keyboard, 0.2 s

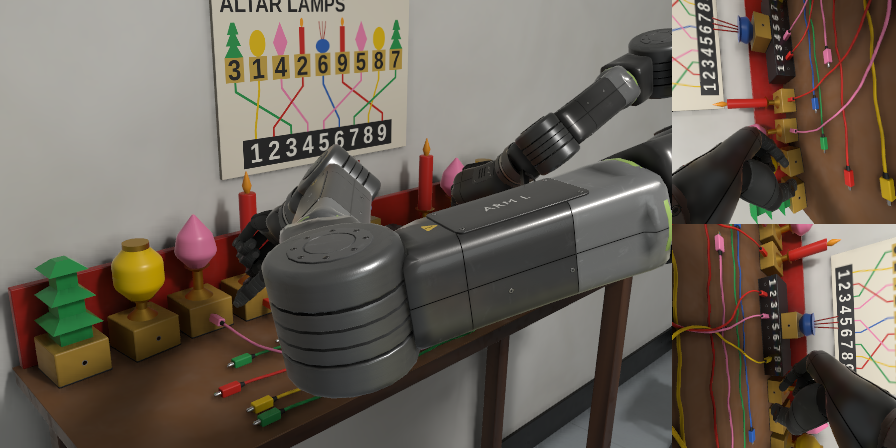R 239 343 1111, 18 77 61, -96 0 29, 9, tips 15 30 124, 16 64 125, 6 43 74, -10 40 66, -22 39 59. L -122 344 806, -68 73 -10, 4 -11 -99, 9, tips 16 -30 124, 15 -64 125, 7 -43 74, -10 -41 66, -21 -39 60. Base. Camera 469, 0 30 95, 100 1 0

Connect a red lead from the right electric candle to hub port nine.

R> d36 f2 w17 e11 x1 L> a2 f2 s12 i2 q12
